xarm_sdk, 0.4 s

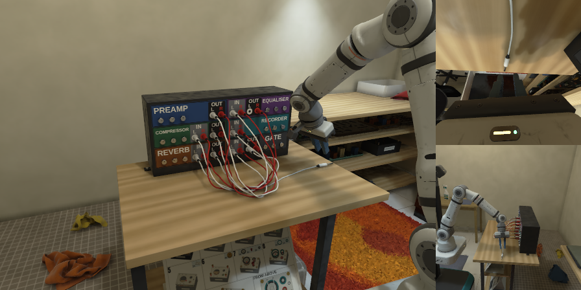R 598 -108 72, 16 -51 -85, 95 30 1, 22. Base. Camera -156 487 422, 90 -27 -35, -29 -96 -1
arm.set_servo_cartesian([598.2, -108.1, 72.1, 179.6, 32.1, 107.1])
arm.set_gripper_position(167)
base.move(0.0, 0.0, 0.0)

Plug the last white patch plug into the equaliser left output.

arm.set_servo_cartesian([597.3, -109.3, 46.7, 179.8, 32.0, 93.8])
base.move(0.1, 0.0, 0.0)
